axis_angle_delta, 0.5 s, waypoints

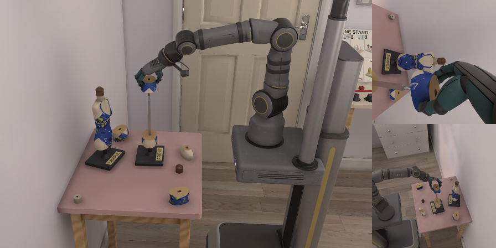R 502 13 1067, 17 -50 -85, 95 32 0, 45, tips 12 9 104, 20 69 105, 6 65 105. Base. Camera 343 1286 1627, 1 -87 -50, -100 -3 3

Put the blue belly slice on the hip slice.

position: 0.1 -0.1 -13.7; rotation: 0.98 -0.19 0.02 1.6; gripper: 3.1; thumb: 0.3 2.3 -0.4; index: -0.1 -1.2 -0.1; middle: -0.1 -1.1 -0.2
base: 0.0 0.0 0.0
